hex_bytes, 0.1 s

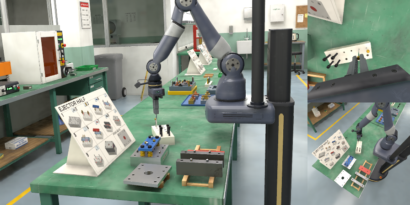R -8 402 1683, 0 100 0, -24 0 97, 9. Base. Camera 531, -1 21 98, 100 5 0

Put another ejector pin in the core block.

83D7717327FF7FF7D1FFF800800800
